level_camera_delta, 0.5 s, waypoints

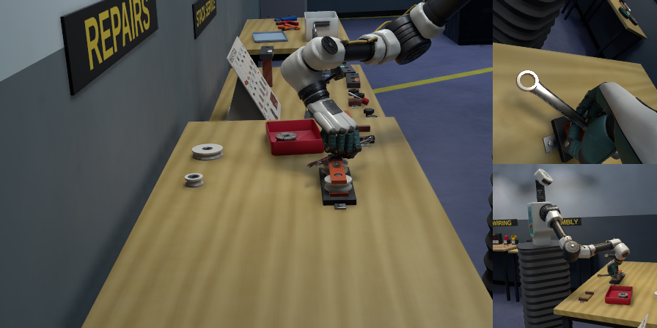R 188 497 1412, -1 100 0, 67 1 -75, 0, tips 19 35 104, 19 57 106, 7 44 71, -10 40 63, -21 39 57. Base. Camera 534, -1 33 94, 100 4 0

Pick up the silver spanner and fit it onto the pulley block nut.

R499491500500500500499t500506498i502491496m500500495r500501495l500501496 B500500500
